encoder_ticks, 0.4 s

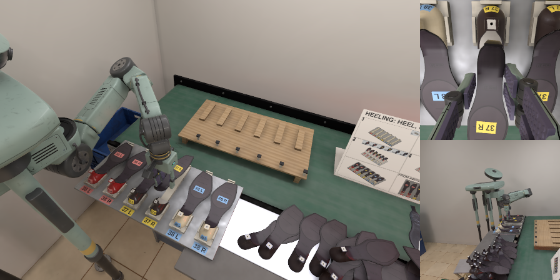R joints -17 107 70 137 -116 -90 -132, 388 -252 132, 0 0 -100, -15 99 0, 36. Torso joints 598. Base. Camera 91 -611 783, 60 38 -70, 56 -83 3
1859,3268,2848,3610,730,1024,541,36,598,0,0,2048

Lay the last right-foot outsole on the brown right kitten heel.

1864,3244,2939,3649,817,1075,483,30,598,0,0,2048
